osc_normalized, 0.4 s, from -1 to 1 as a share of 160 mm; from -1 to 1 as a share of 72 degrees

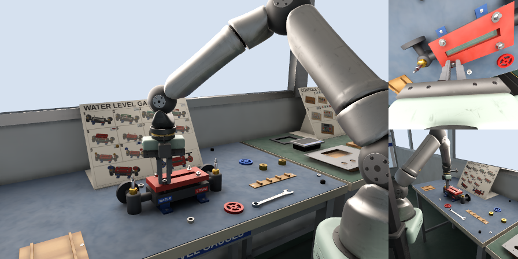R 494 -239 941, 0 0 -100, -95 -31 0, 12. Camera 321 473 1262, 12 -96 -24, -99 -12 0

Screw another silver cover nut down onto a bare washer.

[0.000, 0.006, 0.000, 0.002, 0.003, -0.647, 1.00]
